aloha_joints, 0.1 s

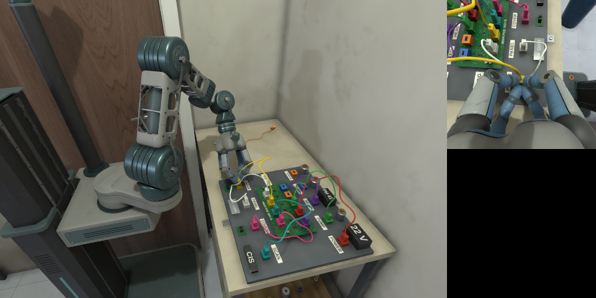R joints 33 -87 18 123 46 58 -120, 437 -24 43, 5 -57 -82, -74 53 -42, 6, tips 0 -16 155, 14 0 154, 0 9 152, -9 0 152. Torso joints 542. Base. Camera 295 -598 562, 14 82 -56, 98 -20 -5
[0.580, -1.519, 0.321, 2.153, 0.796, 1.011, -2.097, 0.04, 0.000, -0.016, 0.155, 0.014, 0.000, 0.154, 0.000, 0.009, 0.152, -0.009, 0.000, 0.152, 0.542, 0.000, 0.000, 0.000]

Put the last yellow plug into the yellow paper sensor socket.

[0.577, -1.514, 0.335, 2.143, 0.778, 1.004, -2.088, 0.00, 0.000, 0.005, 0.141, -0.018, -0.002, 0.131, 0.000, -0.017, 0.132, 0.017, 0.000, 0.132, 0.541, 0.000, 0.000, 0.000]
